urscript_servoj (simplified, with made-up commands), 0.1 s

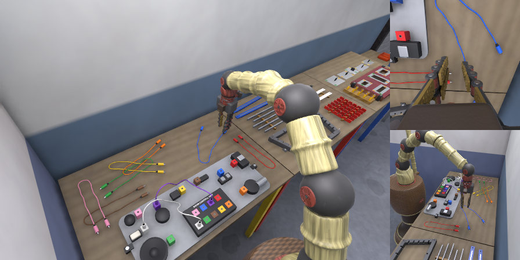R joints 6 33 16 69 -3 60 -114, 738 -91 970, 1 -5 -100, 94 33 0, 28. Torso joints 176. Base. Camera 31 411 1755, 64 -31 -70, -38 -92 6
servoj([0.1099, 0.5707, 0.2870, 1.2061, -0.0556, 1.0523, -1.9912])
rq_move(200)
set_torso([0.176])
set_base([0.000, 0.000, 0.0000])

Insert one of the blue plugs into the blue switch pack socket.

servoj([0.1350, 0.6938, 0.2725, 1.1008, -0.0613, 1.0250, -2.1430])
